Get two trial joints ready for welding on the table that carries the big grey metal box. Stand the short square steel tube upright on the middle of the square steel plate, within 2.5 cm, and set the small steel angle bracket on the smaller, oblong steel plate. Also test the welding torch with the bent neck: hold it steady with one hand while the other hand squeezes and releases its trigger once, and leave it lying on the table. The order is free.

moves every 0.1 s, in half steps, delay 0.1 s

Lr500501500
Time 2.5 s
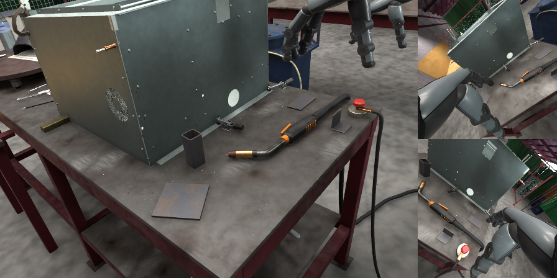C533 R603568457499600500426500568096t517487622i529606624m506607625r482607621e692535493 L546545377500600501574501433096t517513622i529394623m506393625r482393621e594555298

R495506498t500505502i499494501m500494500r501494500 L488508507t500495502i499506501m500506500r501506500
R489514494t500511502i499489501m500488500r501488500 L468518517497502503500t500489502i499511501m500512500r501512500
R482522492500498500500i499489501m500488500r501489500 L449530529495502504500i499511501m500512500r501512500
R475528491t500511500i499488500m500488500r501489500 L436540539494502507500t500489500i499512500m500512500r501512500
R472532490500498500500t500510500i499488500m500488500r501488500 L427544543493504509500t500491500i500505500m500505500r500505500
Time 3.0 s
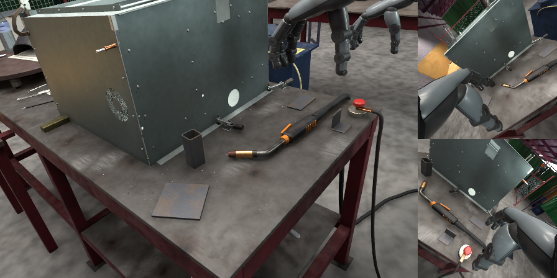C533 R599572455500600500426500567076t517499624i528592625m506593625r483593621e689537491 L536551383497600497573500432077t517501624i528408625m506407625r483408621e592550300

R471534486t500510500i499489500m500488500r501489500 L424546546493504509500t500497500i500504500m500505500r500505500
R466538486500498500500t500511500i499489500m500488500r501488500 L422548547493504509500i500500499m500501500
R464540485500496500500t500510500i499489500m500488500r501488500 L420550547492506512500t500494500i500504500m500503500
R464542485t500509500i500495500m500495500r500495500 L421550549492506512500t500499500i500501500
R465542484501496502500t500508500i500495500m500495500r500495500 L421548549490506513500t500496500i500504500m500502500
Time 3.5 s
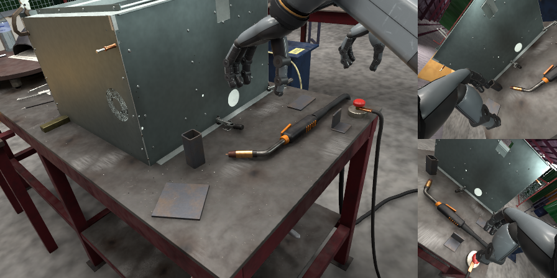C533 R589583451500600500424500565043t517515624i526575625m506575625r485576621e681541487 L514564395489599489570500428064t517494624i527413625m506412625r484412621e584550314

R468542485501496502500t500504499i500495499 L421548549490506513500t500487500i499508500m500505500
R469540487t500500499i500498500 L423548549490504513500t500500499i500499500m500500499
R472538490500498500500t500502500i500498500 L423548549492504512500m500499500
R477536490t500511498i500495499m500497499 L421548549492506512500
R481534490500498500500t500502500i500501500m500501500 L424548548494506511500t500503500
